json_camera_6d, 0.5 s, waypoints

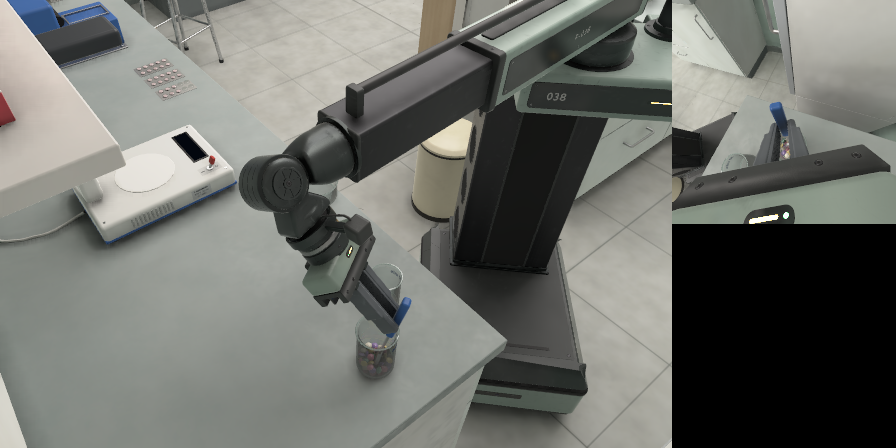R 74 130 754, 58 69 43, -35 69 -64, 15. Camera 767, -1 -69 -72
{"arm": {"position": [0.074, 0.130, 0.754], "rotation": [0.740, -0.222, -0.635, -0.345, 0.685, -0.641], "gripper": 0.015}}

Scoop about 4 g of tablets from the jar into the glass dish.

{"arm": {"position": [0.074, 0.128, 0.753], "rotation": [0.745, -0.217, -0.631, -0.345, 0.683, -0.644], "gripper": 0.000}}
